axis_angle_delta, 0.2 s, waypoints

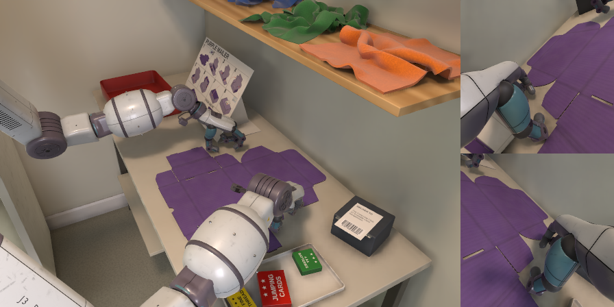R 748 -92 12, 12 7 -99, 90 42 14, 31, tips 24 23 135, 24 93 137, 9 55 93. L 748 296 13, 13 -5 -99, -90 42 -14, 30, tips 24 -23 135, 24 -93 137, 8 -55 93. Base. Camera 264 -706 779, 36 73 -58, 89 -45 -1

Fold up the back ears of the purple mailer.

right position: -0.1 0.0 -1.0; rotation: 0.25 -0.91 -0.32 0.1; gripper: 3.1; thumb: 0.0 0.0 0.0; index: 0.0 0.0 -0.1; middle: 0.0 0.0 0.0
left position: -0.1 0.0 -1.0; rotation: 0.75 -0.46 0.47 0.1; gripper: 3.0; thumb: 0.1 0.0 0.0; index: 0.0 0.1 0.0; middle: 0.0 0.0 0.0
base: 0.0 0.0 0.0
